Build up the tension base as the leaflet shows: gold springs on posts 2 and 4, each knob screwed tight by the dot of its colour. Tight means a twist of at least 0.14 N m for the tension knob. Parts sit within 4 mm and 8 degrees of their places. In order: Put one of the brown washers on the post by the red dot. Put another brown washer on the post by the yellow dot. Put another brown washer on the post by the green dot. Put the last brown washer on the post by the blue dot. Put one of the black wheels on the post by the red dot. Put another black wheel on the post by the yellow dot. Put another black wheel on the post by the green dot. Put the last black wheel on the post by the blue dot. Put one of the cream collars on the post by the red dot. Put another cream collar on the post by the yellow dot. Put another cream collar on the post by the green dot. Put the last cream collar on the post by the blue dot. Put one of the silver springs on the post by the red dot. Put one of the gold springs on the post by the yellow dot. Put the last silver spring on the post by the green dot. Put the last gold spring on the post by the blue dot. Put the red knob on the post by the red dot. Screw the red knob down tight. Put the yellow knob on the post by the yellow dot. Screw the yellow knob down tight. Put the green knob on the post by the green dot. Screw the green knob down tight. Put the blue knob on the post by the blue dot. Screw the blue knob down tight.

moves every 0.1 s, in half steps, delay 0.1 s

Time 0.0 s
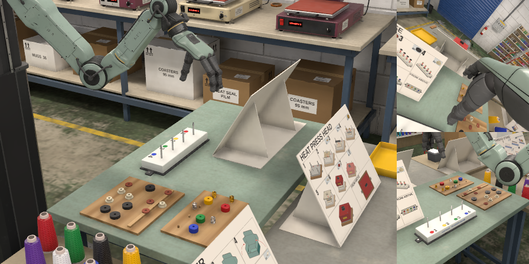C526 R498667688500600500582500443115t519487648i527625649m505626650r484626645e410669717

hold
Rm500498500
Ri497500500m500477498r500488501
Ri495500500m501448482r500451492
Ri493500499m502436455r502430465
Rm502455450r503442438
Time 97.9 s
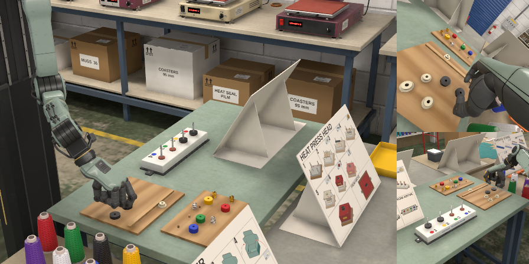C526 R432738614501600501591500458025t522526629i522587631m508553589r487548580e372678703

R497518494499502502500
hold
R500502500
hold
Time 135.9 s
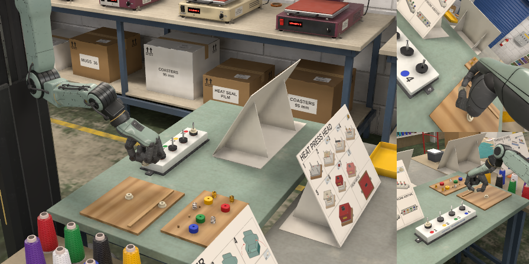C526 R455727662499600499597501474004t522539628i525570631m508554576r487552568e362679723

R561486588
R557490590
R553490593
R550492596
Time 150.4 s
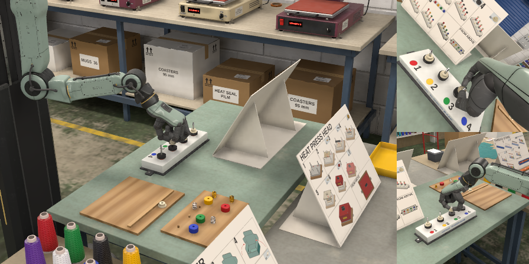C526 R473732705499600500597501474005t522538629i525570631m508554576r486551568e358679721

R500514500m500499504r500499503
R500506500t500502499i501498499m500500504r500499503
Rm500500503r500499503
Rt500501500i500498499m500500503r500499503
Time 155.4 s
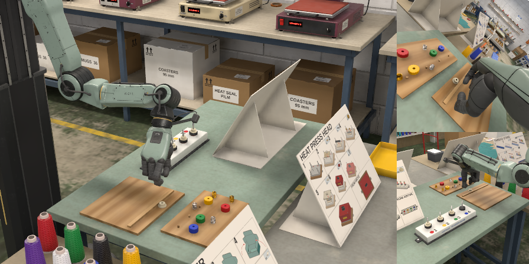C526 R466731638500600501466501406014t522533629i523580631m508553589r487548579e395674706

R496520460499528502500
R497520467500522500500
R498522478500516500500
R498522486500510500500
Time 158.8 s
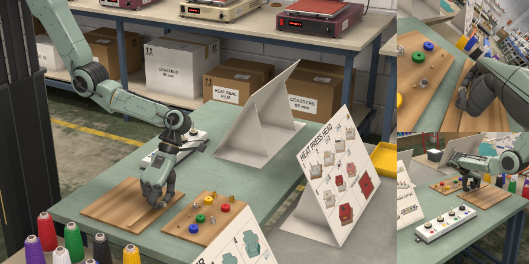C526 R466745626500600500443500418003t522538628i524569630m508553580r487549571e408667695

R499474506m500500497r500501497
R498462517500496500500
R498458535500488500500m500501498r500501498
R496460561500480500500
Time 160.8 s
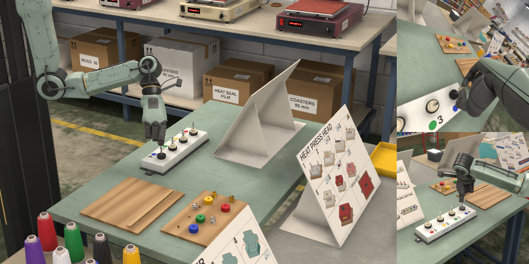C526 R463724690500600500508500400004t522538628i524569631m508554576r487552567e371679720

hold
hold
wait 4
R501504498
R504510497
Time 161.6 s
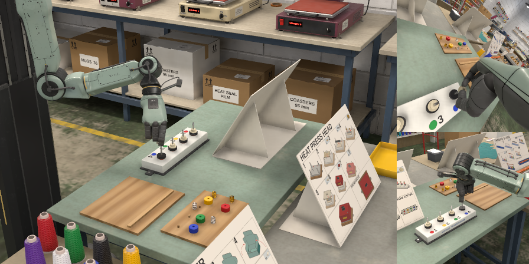C526 R463724690500600500508500400004t522538628i524569631m508554576r487552567e371679720

R503516499
R500516500
R500510500
hold
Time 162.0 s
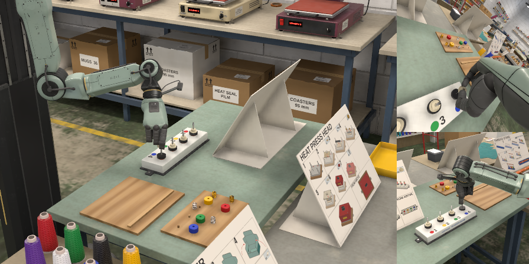C526 R463727690499600500508500400004t522538628i524569631m508554576r487552567e371679720

R500500500
hold
R500502500t501505499
R500510500t501503499i501495497
R500520500i501496498m500500501r500499501
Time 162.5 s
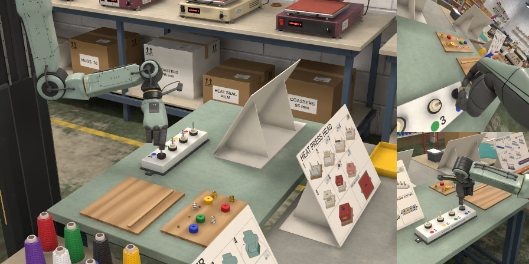C526 R463728690500600500508500400004t522538629i524569631m508554576r487552567e371679720

R500526500t500502499i501497498m500500502r500499502
R498530499m500499503r500498503
R500524500t500502500i500498499m500499504r500499504
R500516500m500499504r500499504
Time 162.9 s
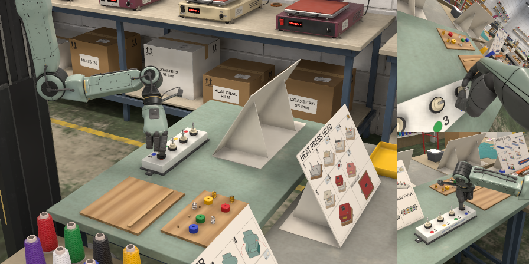C526 R463734690499600500508500400004t523538629i525569630m508553579r487550570e371679720

Rm500500504r500499503
Rt500502499r500499503
Rm500500502
Rm500500502
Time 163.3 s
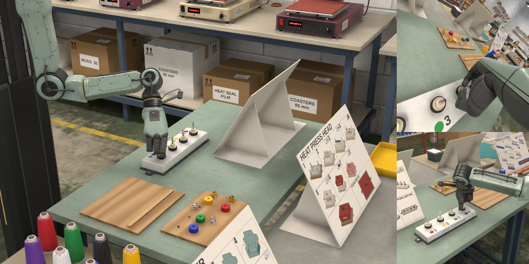C526 R463735690500600500508500400004t522538629i524569631m508553583r487549574e371679720

Rt500501500i500499500m500500501
hold
Rt500499500i500501500m500500499r500500499
R500500500
Rt500499500
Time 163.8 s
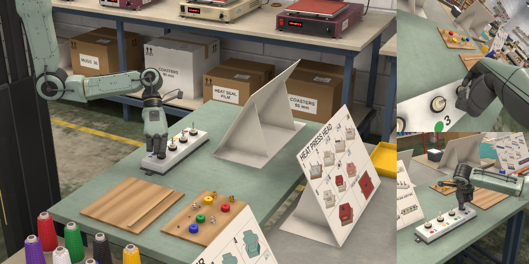C526 R463735690500600500508500400006t522537629i524570631m508553583r487549574e371679720

R500500500t500498500i500501500
Rt500496500i499503499
Rt500493500i499509500m500500502r500500502
Rt500496500m500500503r500499504
Rt500499500m500500505r500499504
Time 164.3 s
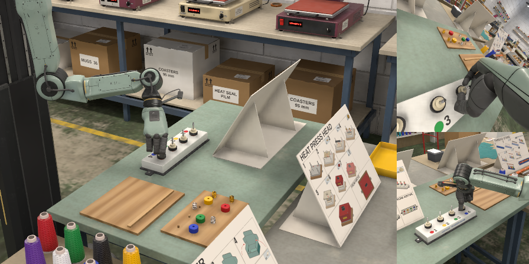C526 R463735690500600500508500400014t522531629i523576631m508553584r487549575e370679720

Rt500503500r500500503
Rr500500502
R500496500m499500501
R500488500r500500501
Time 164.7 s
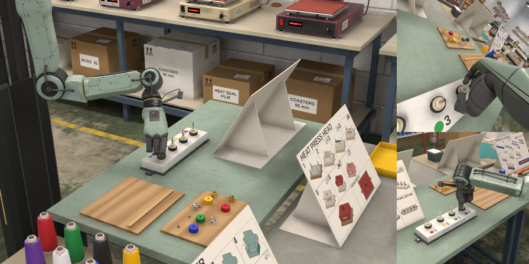C526 R463735690500600500508500400014t522533629i523579631m508553589r487548579e370679720

R500480500
R500468500
R500458500
R500448500
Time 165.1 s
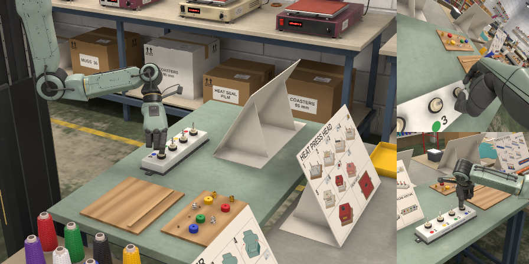C526 R463729690500600500508500400013t522533629i523579631m507552589r487548580e371679720

R500446500
R500452500500500500500
R500464500
R500482500
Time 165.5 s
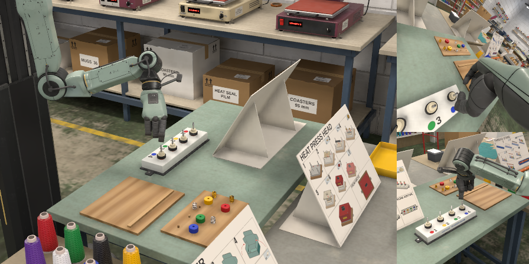C526 R463718690500600500508500400013t522533629i523579631m507552589r487548580e372679720

R500494500
hold
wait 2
Rt500497505i500504505m500500505
Rt500485515i499518516m499502523
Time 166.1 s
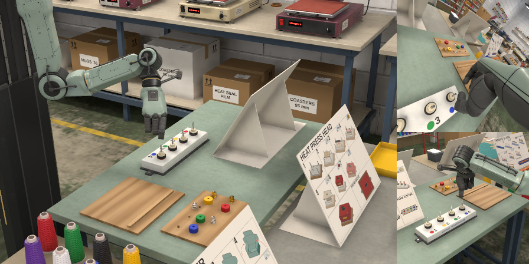C526 R463717690500600500508500400013t522533629i523579631m507552589r487548580e373679720

Rt501468519i502533518m499526549
Rt499465513i507537510m500564552
Rt498472504i506522503m501561533
Rt497485499i505511499m502540509
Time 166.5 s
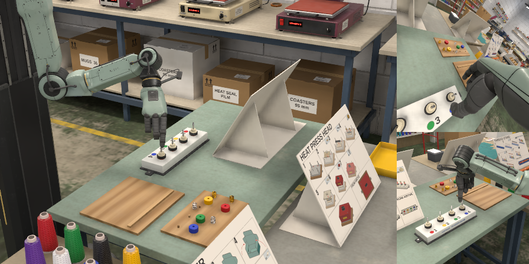C526 R463717690500600500508500400074t523503649i525614650m506579641r487548580e373679720

Rm501519500
Rt499497499
hold
hold
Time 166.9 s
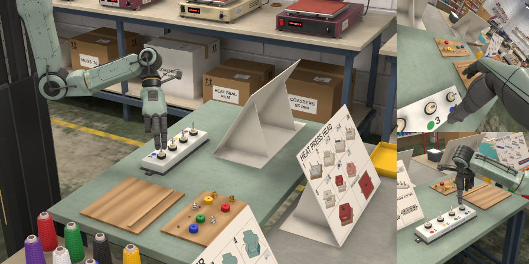C526 R463717690500600500508500400115t520488648i530625649m508624650r487548580e373679720

hold
hold
R506500483500498500500t500507501i500495501m500498500
R513500466t500510501i500492501m500494500
R519500449t500512501i500490500m500491500
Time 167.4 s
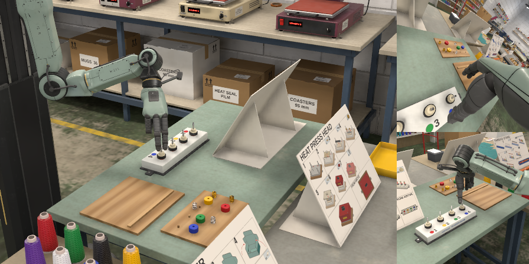C526 R464717688500600500509500400112t520492648i530621650m508624650r487548580e373679720

R527502435498498499500t500511500i500490500m500490500
R532506420498496499500t500511500i501490500m500490500
R536508413t500510500i501490500m500489500
R538510409498498499500t500511500i500490500m500489500
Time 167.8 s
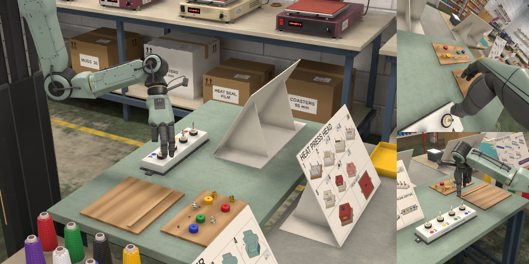C526 R470718672500600501511501401084t520506649i531608650m508611650r487548580e379679718

R536512408498496499500t500511500i500490500m500489500
R536512408498496499500t500510500i500489500m500489500
R536514408498496499500t500510500i500489500m500489500
R538518409t500509500i500489500m500489500
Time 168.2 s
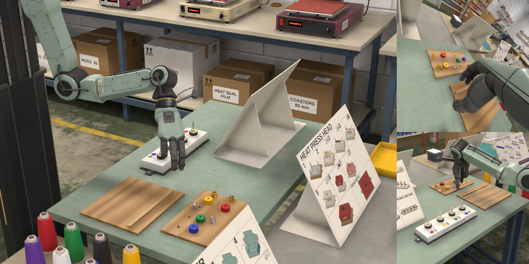C526 R478721652499600501514501401057t520519649i531594650m508597650r487548580e389676712

R537520411496498498500t500509500i500489500m500489500
R535522415497496496500t500509500i500489500m500490500
R532526422499496497500t500509500i500495500m500490500
R524530436t500503500i500495500m500495500
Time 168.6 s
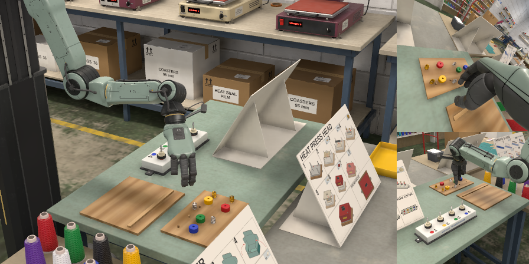C526 R486726633500600501516501401032t520530649i531580650m508583650r487548580e400672703

R520530452t500503500m500495500
R514528469t500502499m500499499
R507524486498498499500t500505499i499497499m500498499r500500497
R502518496t500501500i500499500m500499500r500500501
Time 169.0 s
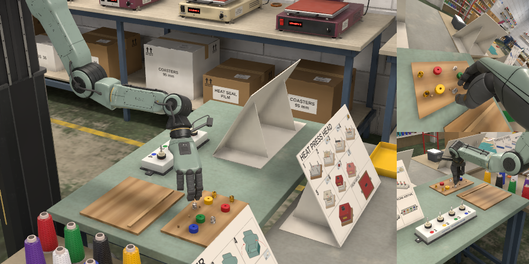C526 R490732623500600501517501401023t520535648i531577650m508578649r487548580e407668696

R501508498t500502500i500498500r500500499
Rt500502500i500498500m500498500r500501497
Rt500499500i500501500m501500500r500500501
hold
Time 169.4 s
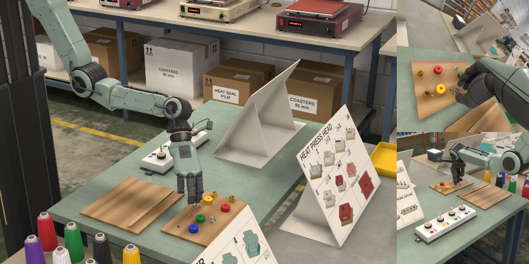C526 R490734623500600501518501402019t520537648i531574650m508576649r487549577e407667695

Rm500501500
hold
hold
R503500499498508499500
R504502497498516499500
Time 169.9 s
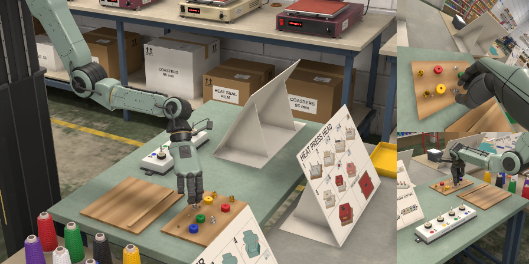C526 R490734623500600501518501402022t520535648i531577650m508577649r487548580e407667695

R506504497500520500500
R506508497502520501500
R505518498500514500500
R502528501500508500500
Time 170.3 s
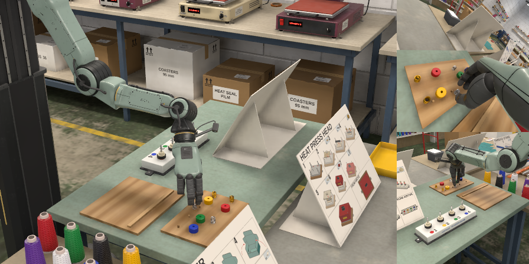C526 R491735622500600500504500400022t520535648i531577650m508577649r487548580e412665694

R500524500
R500514500
R498508499
hold
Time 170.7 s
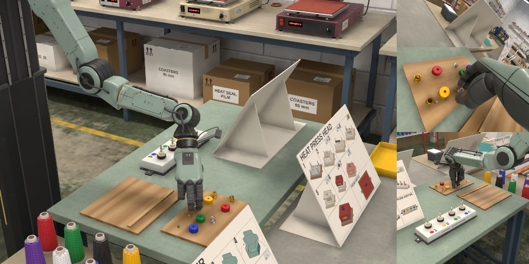C526 R492740622500600500500500400022t520535648i531577650m508577649r487548580e414663693

R500500500
hold
Rt500501500i500498500m500499500
Rt500504500i500495500m500496500
Ri500495500
Rt500504500i500495500m500496500
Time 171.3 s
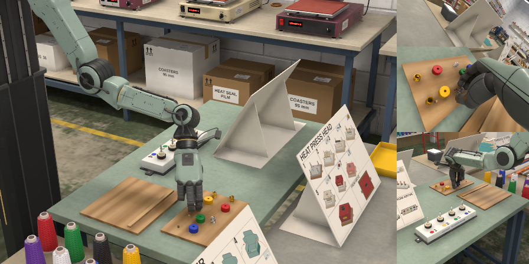C526 R491741622500600500500500400019t520536648i531575650m508576649r487548580e414663693

Rt500503500i500495500m500496500
Rt500503500i500495500m500496500
Rt500503500i500494499m500496500
Rt500503500i500494499m500496500
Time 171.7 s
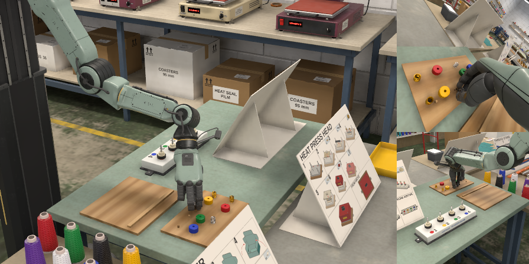C526 R491741622500600500500500400009t520541648i531568650m508570649r487548580e414663693

Rt499504500i500495500m500496500
Rt500501500i499500500m500500499
Rt500505498i499500499m500499499r500500498
Rr500500496
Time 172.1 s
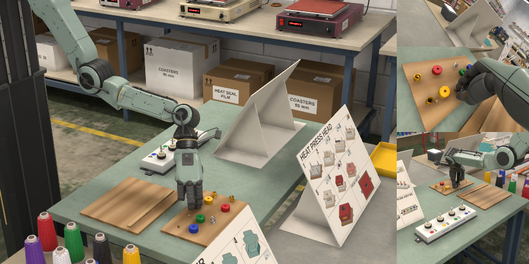C526 R491740622500600500500500400004t520542649i531564650m508567650r487548580e414663693

Rt501505498i500497499m500497499
Rt500504499r500500496
R500496500i499496499r500500497
R500488500r500500497
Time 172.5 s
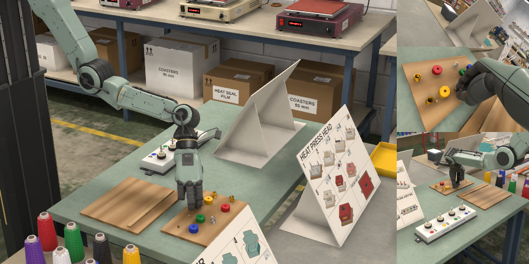C526 R491741622500600500500500400004t520543648i531565650m508568649r487548576e414663693

R499480502i499498499r500501497
R498468512
R500458527500498500500
R501456550500494500500
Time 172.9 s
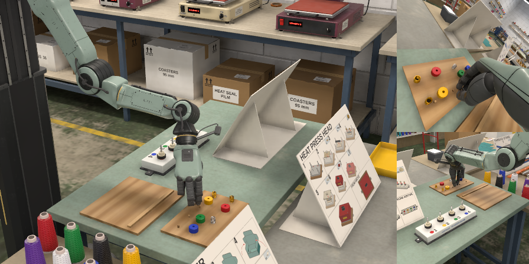C526 R491736623500600500500500400004t520543648i531564650m508568649r487549572e412665694

R499458576499490502500
R500464592499490502500
R499470601502490501500
R499476603502488501500
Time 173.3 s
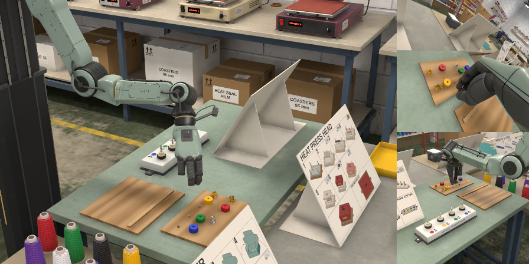C526 R491727638500600499506499400004t520543648i531564650m508568649r487549571e406670703

R499480603502488501500
R499484603502488501500
R499486606502488501500
R499488606502488501500
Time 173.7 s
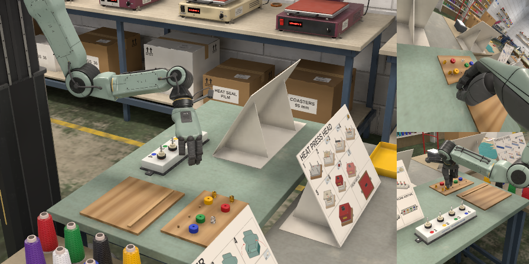C526 R491722661501600500515499401004t520543648i531564650m508568649r487549571e399674712

R499488606502488501500
R499492606502488501500
R499492606502488501500
R499494607502488501500
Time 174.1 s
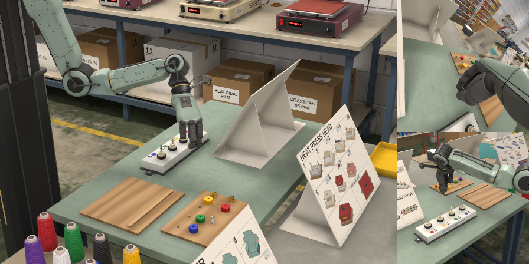C526 R491719684501600499524499403004t520543648i531564650m508568649r487549571e394675718

R499494607502488501500
R499496606502488501500
R501496606502488501500
R500498604502490501500
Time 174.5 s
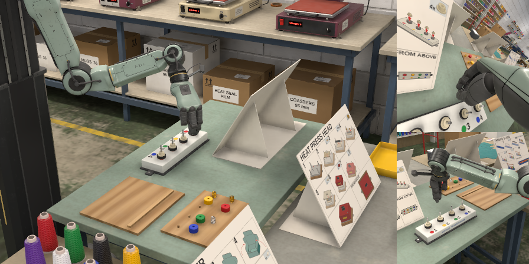C526 R490718707501600499532499405004t520543648i531564650m508568649r487549571e392676724

R500500597502490501500
R500504583502490501500
R501506568502492501500
R499508549502494501500
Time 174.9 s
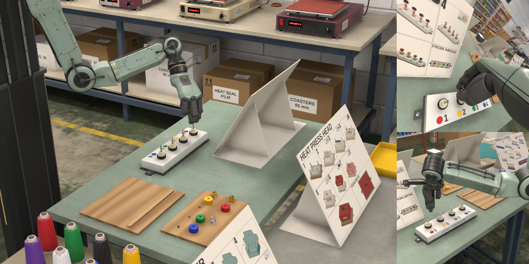C526 R490718728501600499539499408004t520543648i531564650m508568649r487549571e393675729

R500508531502496501500
R501508516
hold
R500502500
